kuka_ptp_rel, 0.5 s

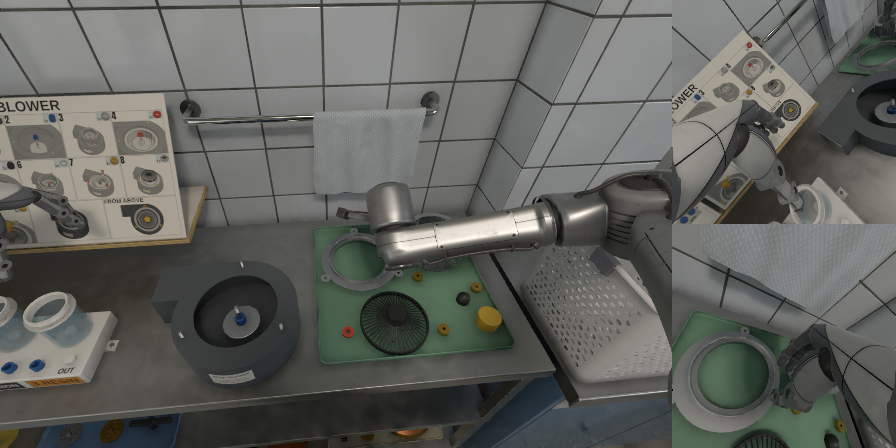R joints 67 49 -87 115 36 -86 114, 640 -167 107, -1 0 -100, 90 -44 -1, 36, tips 14 25 134, 25 77 135, 7 77 135, -11 43 71. L joints 32 107 -40 128 82 -38 26, 532 440 278, 1 0 -100, -94 34 -1, 104, tips 9 10 133, 25 -112 135, 6 -113 135, -11 -113 131. Torso joints 749. Base. Camera 137 -6 662, 72 -7 -69, -9 -100 0

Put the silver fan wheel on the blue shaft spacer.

R: PTP_REL {A1 -1.48, A2 4.57, A3 2.17, A4 -9.44, A5 4.92, A6 0.13, A7 4.25}
R: GRIP(36.6)
L: PTP_REL {A1 0.00, A2 0.03, A3 0.00, A4 -0.02, A5 0.08, A6 0.03, A7 -0.07}
